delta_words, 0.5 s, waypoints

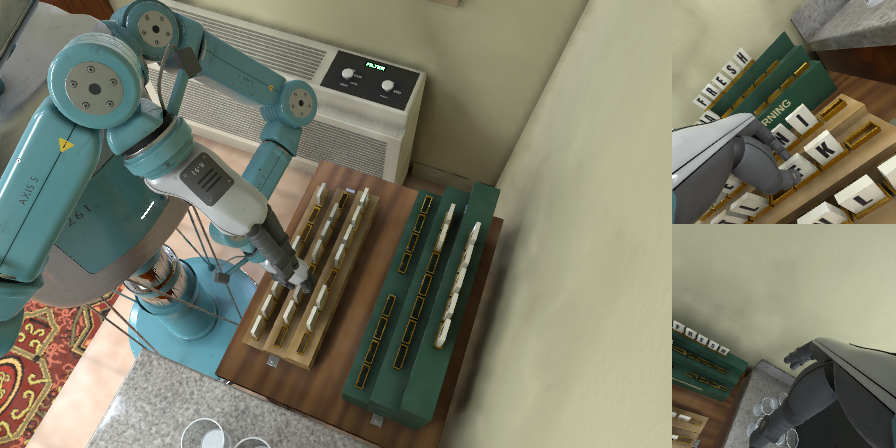R -107 512 244, 0 100 0, 80 0 -60, 96, tips 15 -12 123, 21 106 124, 4 106 125. L -101 1063 382, 12 99 -4, -94 12 31, 9, tips 15 -30 124, 15 -64 126, 6 -44 74. Base. Camera 1148, -2 89 45, 100 2 0

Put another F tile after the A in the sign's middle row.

L down 5 tipaway 0 close 8t500495500i501507500m500500500 B500500500
